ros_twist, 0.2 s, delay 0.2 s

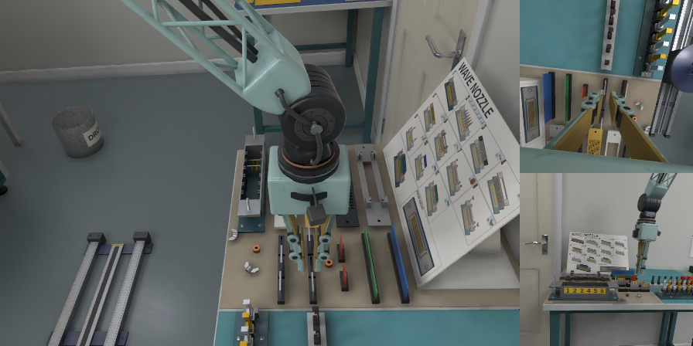R 881 159 97, -1 1 -100, -100 3 1, 16. Camera 868 -335 766, -9 73 -67, 100 4 -9

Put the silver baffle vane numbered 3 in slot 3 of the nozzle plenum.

twist: {linear: {x: 0.001, y: -0.006, z: -0.029}, angular: {x: -0.01, y: -0.02, z: 0.03}}
gripper: {position: 0.016}
